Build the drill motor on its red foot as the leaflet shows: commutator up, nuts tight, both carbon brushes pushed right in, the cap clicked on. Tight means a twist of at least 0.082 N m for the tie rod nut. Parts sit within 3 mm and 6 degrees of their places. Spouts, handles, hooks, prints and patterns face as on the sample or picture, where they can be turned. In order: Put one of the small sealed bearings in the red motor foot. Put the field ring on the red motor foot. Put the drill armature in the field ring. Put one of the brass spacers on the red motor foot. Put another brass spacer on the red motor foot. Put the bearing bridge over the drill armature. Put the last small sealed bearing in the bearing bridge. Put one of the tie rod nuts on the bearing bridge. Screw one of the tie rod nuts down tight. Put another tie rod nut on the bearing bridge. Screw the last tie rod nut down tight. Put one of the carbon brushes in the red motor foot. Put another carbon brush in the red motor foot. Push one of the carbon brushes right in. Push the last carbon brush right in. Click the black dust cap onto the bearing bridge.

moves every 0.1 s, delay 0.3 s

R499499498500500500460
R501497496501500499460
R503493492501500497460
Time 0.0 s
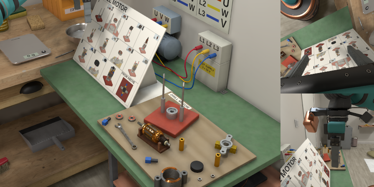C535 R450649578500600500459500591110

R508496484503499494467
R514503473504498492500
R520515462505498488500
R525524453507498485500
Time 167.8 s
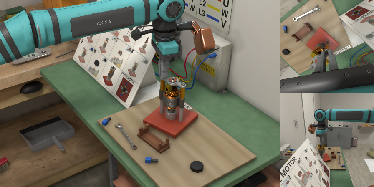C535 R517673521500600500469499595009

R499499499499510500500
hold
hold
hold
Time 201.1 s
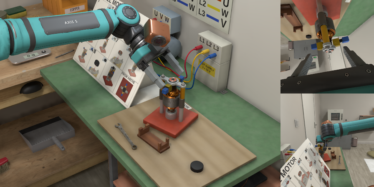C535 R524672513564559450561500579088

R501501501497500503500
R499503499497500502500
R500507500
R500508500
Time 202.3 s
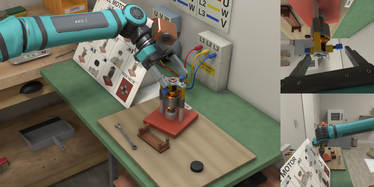C535 R527675517561558446561509579096

R498499497500499501460
R498499497500499501460
R499500499499500500460
R499499499500499500460
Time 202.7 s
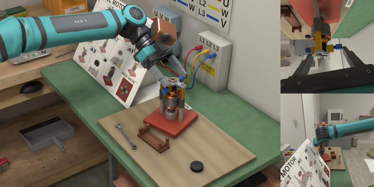C535 R526675516561558446561509579078

R500499499500499500460
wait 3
R500499500500500500511
hold
hold
R499498499
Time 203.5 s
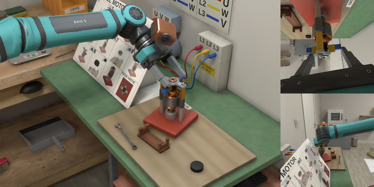C535 R526675516561558446561510579077

hold
R498492498504499497500
R498488498508499494500
R498488498508500494500
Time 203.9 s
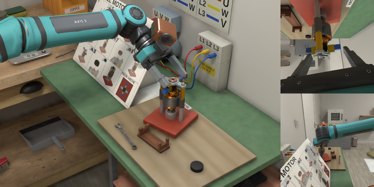C535 R526675516561558446561510579088

hold
hold
hold
hold
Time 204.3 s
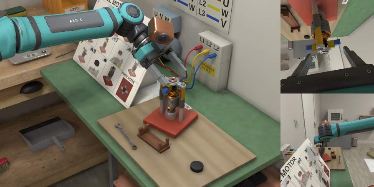C535 R526672516564559450561501579088

hold
R499490499500499500500
R500482497500498500500
R502477491500497500500
R504480481500496499500
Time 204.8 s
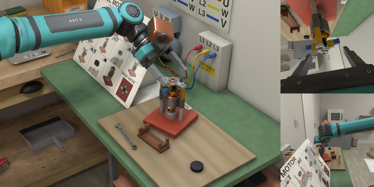C535 R526672516564559451561500579088

R508491467500494499500
R510502454500492500469
R512513444500490500500
R513521440500489500500
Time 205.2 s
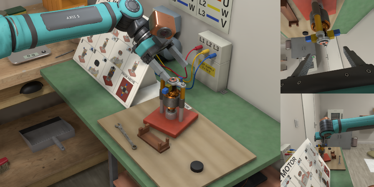C535 R527666512566559453558500581088

R514527439500488499500
R514531439500488499500
R513535441500488499500
R512538443500489500500
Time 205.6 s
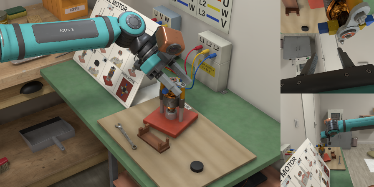C535 R532670495571559461549500587057

R511541446500489500500
R511544451500489500500
R508544461500490499500
R506542471500491499500
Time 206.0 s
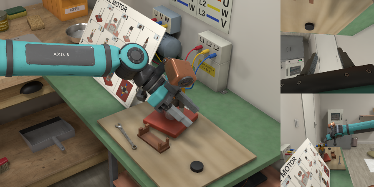C535 R537682475575559471536500593057

R503535483500493499500
R501526491
R500515497500497500500
hold
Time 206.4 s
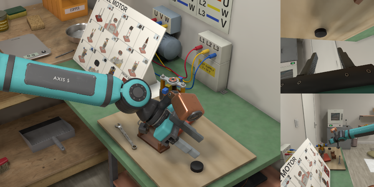C535 R541697462579558480525500597057

hold
hold
hold
hold
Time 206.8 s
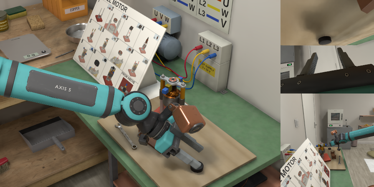C535 R541703461579558483522500598057

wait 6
R499507501
R498516501
R499521501
R499519500
R499512499
hold
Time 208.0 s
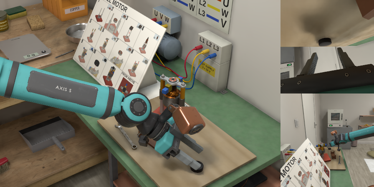C535 R541705461579558483522500598057

hold
hold
R499499501499500500491
hold
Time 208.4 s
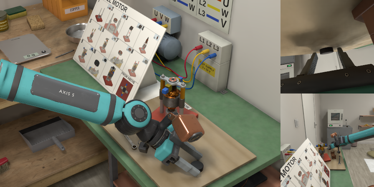C535 R541710461579558483522500598057

R499499500500500500491
hold
R499498499500500500491
R499498500
